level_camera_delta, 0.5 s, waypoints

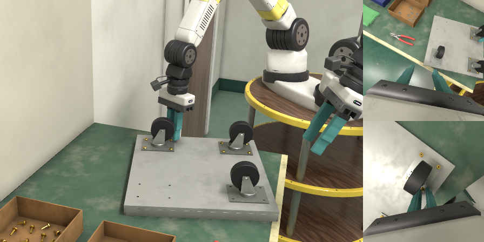R 7 604 1275, -3 100 -4, -74 0 67, 14. L 323 427 904, -41 91 -1, -2 0 100, 56. Camera 655, 2 40 92, 100 -6 0

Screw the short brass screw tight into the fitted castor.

R499498501500478500503 L501500501
